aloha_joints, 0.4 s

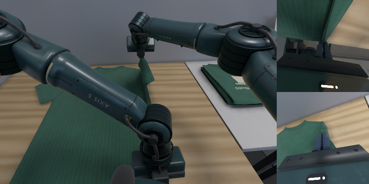R joints 97 7 -100 52 -109 66 57, 710 -74 158, 58 -8 -81, -11 -99 2, 4. L joints 104 -1 -111 116 -70 55 104, 201 -67 46, -28 -7 -96, -1 -100 7, 4. Torso joints 348. Base. Head -5 42. Camera 113 -8 463, 74 -7 -67, -9 -100 0
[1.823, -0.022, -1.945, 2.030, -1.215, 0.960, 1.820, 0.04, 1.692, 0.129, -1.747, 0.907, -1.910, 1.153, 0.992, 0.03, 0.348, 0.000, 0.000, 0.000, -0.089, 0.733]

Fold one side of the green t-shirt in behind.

[1.851, 0.127, -1.921, 2.150, -1.206, 0.944, 1.782, 0.00, 1.719, 0.087, -1.722, 0.884, -1.894, 1.147, 0.928, 0.00, 0.348, 0.000, 0.000, 0.000, -0.089, 0.733]
